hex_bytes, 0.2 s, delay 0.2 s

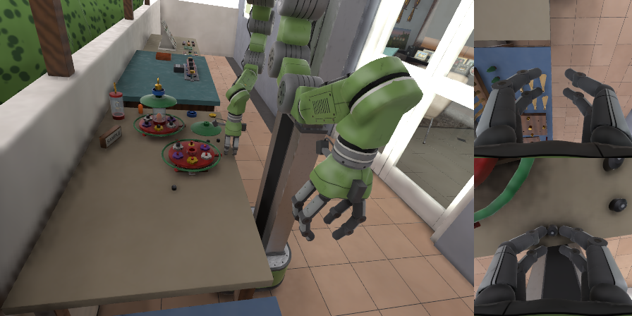R 49 596 978, 0 100 0, -4 0 100, 18, tips 19 -17 146, 18 18 147, -18 18 147, -18 -18 146. L 201 341 331, 0 100 0, 99 0 15, 36, tips 18 26 146, 18 -26 146, -18 -26 146, -18 26 146. Base. Camera 611, 7 54 84, 99 -13 0

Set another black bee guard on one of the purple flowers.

800800800800800800FFF8008507D780079B7CA8007977C680086E7CE800800800800800800B6A800800800800800800800800800800800800800800800
